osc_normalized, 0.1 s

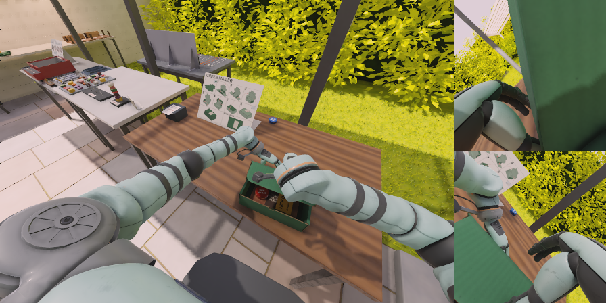R 433 8 227, 19 0 -98, 98 3 19, 73, tips 13 -3 104, 18 82 105, 3 82 105. L 555 48 59, -6 -31 -95, 2 95 -31, 50, tips 13 -8 105, 18 -71 105, 3 -70 105. Base. Head 26 42. Camera 110 37 620, 61 32 -72, 43 -90 -3

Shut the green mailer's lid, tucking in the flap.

[0.010, 0.001, -0.016, -0.002, 0.080, -0.009, -0.81, 0.000, 0.000, 0.000, 0.000, 0.000, 0.000, 0.000, 0.000, 0.000, 0.000, 0.000, 0.000, 0.000, 0.000, 0.000, -0.24, 0.000, 0.000, 0.000, 0.000, 0.000, 0.000, 0.000, 0.000, 0.000, 0.000, 0.000, 0.000, 0.000, 0.000]
